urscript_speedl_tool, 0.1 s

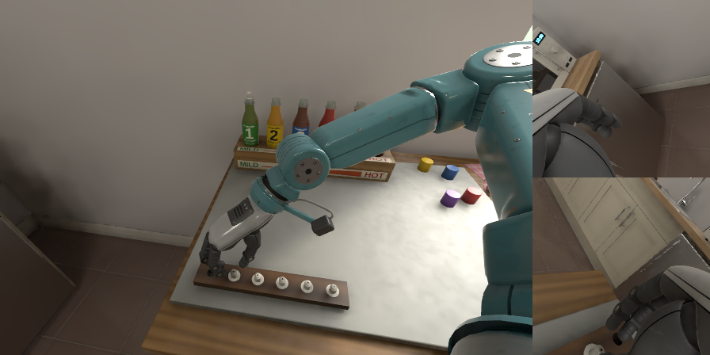R -60 381 229, -10 99 -3, -93 -10 -34, 23, tips 15 28 124, 24 66 125, 6 66 125. L -486 125 -90, 0 100 0, 58 0 -81, 96, tips 15 12 123, 21 -106 124, 4 -106 125. Base. Head -36 39. Camera 448, 0 63 78, 100 0 0

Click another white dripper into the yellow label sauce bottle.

speedl(in_tool([-0.001, -0.006, 0.066, 0.00, 0.00, 0.00]), a=5) # right
rq_move(194) # right
set_thumb([0.000, 0.000, 0.000]) # right
set_index([0.000, 0.000, 0.000]) # right
set_middle([0.000, 0.000, 0.000]) # right
speedl(in_tool([0.000, 0.000, 0.000, 0.00, 0.00, 0.00]), a=5) # left
rq_move(0) # left
set_thumb([0.000, 0.000, 0.000]) # left
set_index([0.000, 0.000, 0.000]) # left
set_middle([0.000, 0.000, 0.000]) # left
set_base([0.000, 0.000, 0.00])
set_head([0.00, 0.00])
